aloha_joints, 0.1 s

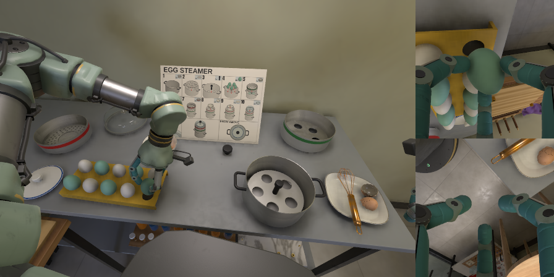R joints 134 70 -121 127 -108 111 -97, 350 -347 218, 0 0 -100, 41 -91 0, 36, tips 0 -26 146, 22 13 147, -22 13 147. L joints 109 40 -125 118 -104 101 -101, 350 261 93, -34 26 -91, -74 -66 9, 38, tips 0 27 146, 23 -13 146, -23 -13 146. Torso joints 377. Base. Head 14 44. Camera 105 20 565, 70 17 -70, 24 -97 0
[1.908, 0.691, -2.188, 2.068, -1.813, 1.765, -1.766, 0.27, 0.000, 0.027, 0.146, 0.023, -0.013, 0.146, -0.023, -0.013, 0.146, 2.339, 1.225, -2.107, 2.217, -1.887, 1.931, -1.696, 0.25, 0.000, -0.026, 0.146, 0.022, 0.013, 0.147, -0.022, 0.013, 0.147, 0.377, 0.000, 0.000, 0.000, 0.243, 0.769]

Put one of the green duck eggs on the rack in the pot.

[1.891, 0.572, -2.082, 2.002, -1.713, 1.796, -1.643, 0.16, 0.000, 0.020, 0.143, 0.013, -0.007, 0.142, -0.013, -0.007, 0.142, 2.338, 1.225, -2.108, 2.215, -1.887, 1.930, -1.697, 0.25, 0.000, -0.025, 0.146, 0.022, 0.013, 0.146, -0.022, 0.013, 0.146, 0.377, 0.000, 0.000, 0.000, 0.244, 0.769]
